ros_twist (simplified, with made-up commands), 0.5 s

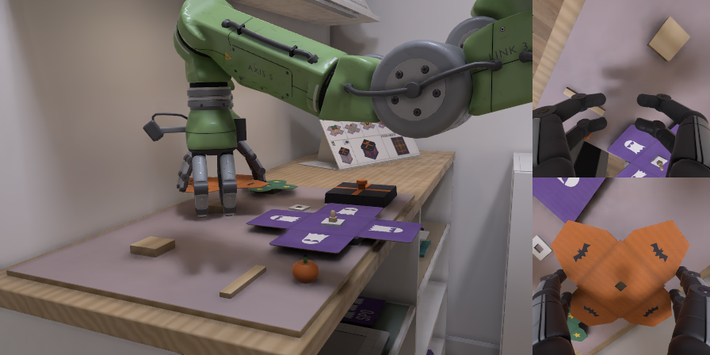R 626 -121 930, 0 -1 -100, 70 71 0, 126, tips 18 -81 142, 18 82 142, -18 80 143, -18 -82 142. L 477 145 945, 0 0 -100, 57 -82 0, 38, tips 19 27 130, 18 -27 130, -18 -27 131, -18 27 130. Base. Camera 106 732 1124, 43 -88 -18, -90 -44 -2

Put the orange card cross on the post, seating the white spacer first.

right_twist: {linear: {x: -0.007, y: 0.003, z: 0.005}, angular: {x: 0.00, y: 0.00, z: 0.00}}
right_gripper: {position: 0.126}
right_thumb: {thumb_x: 0.000, thumb_y: 0.000, thumb_z: 0.000}
right_index: {index_x: 0.000, index_y: 0.000, index_z: 0.000}
right_middle: {middle_x: 0.000, middle_y: 0.000, middle_z: 0.000}
right_ring: {ring_x: 0.000, ring_y: 0.000, ring_z: 0.000}
left_twist: {linear: {x: 0.000, y: 0.000, z: 0.000}, angular: {x: 0.00, y: 0.00, z: 0.00}}
left_gripper: {position: 0.038}
left_thumb: {thumb_x: 0.000, thumb_y: 0.000, thumb_z: 0.000}
left_index: {index_x: 0.000, index_y: 0.000, index_z: 0.000}
left_middle: {middle_x: 0.000, middle_y: 0.000, middle_z: 0.000}
left_ring: {ring_x: 0.000, ring_y: 0.000, ring_z: 0.000}
cmd_vel: {linear: {x: 0.000, y: 0.000}, angular: {z: 0.000}}
